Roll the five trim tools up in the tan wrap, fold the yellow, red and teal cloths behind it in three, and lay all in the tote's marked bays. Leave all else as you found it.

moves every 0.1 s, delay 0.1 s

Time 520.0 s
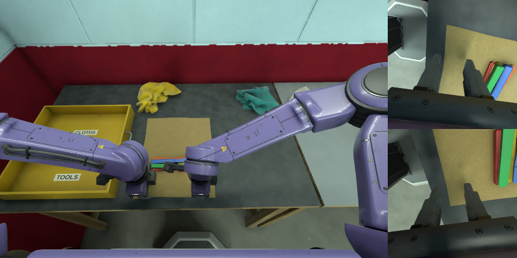C554 R505648295500600500499500600040e578554306 L462650295499600500498500600040e389554286 E500554

hold
hold
R500507503500500500495 L500505503500500500495
R500515506 L500510506500500500490
R500522508500500500496 L500516509
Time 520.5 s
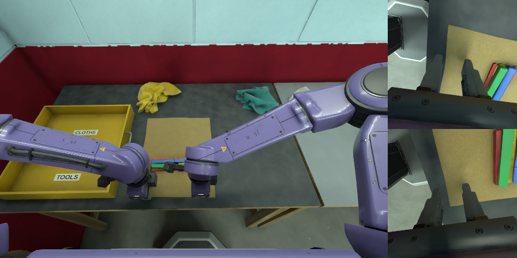C554 R505649295500600500499500600035e578554306 L462651295500600500498500600030e390555287 E500554

R500525509 L500518509
R500522507 L500516507
R500516504 L500513504
R500510501 L500509501
R500506500 L500506500
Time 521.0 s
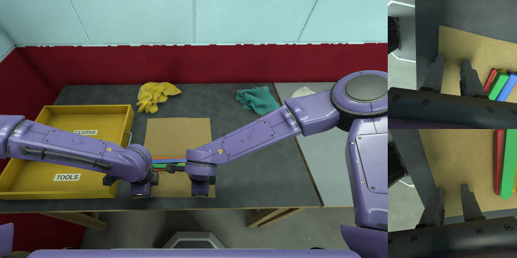C554 R505657298500600499499501600031e576559307 L462657297500600500498500600030e392558289 E500554

hold
hold
hold
R500501501500500500495 L500503501500500500495
R500501502500500500490 L500503501500500500490
R500501503 L500503502
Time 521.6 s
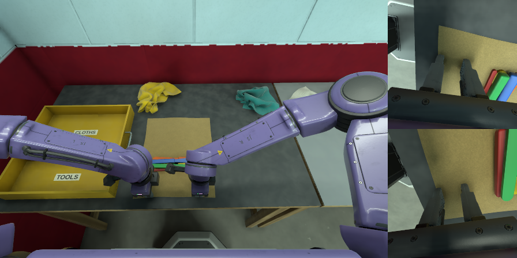C554 R505658298499600500499500600028e576559308 L462658298500600500499500600029e392558290 E500554

R500501504500500500494 L499502503500500500495
R500501505 L499502505
R501501505500500500495 L499502506500500500494
R501501505 L499502506
R501501505500500500497 L499502505500500500497
